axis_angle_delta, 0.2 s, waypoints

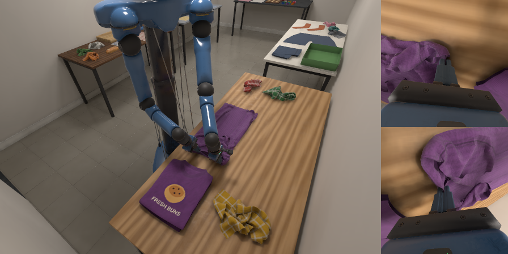R 438 -20 838, 5 52 -86, -49 76 43, 4. L 577 49 838, 1 27 -96, 48 -85 -23, 3. Base. Camera 1145 -408 1798, -66 32 -68, 47 88 -4

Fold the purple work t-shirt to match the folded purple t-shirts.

right position: -0.4 1.1 0.0; rotation: 0.74 0.62 0.25 0.3; gripper: 0.1
left position: 0.1 -0.1 -0.1; rotation: 0.67 0.47 -0.58 0.1; gripper: 0.1
base: 0.3 -1.1 0.0
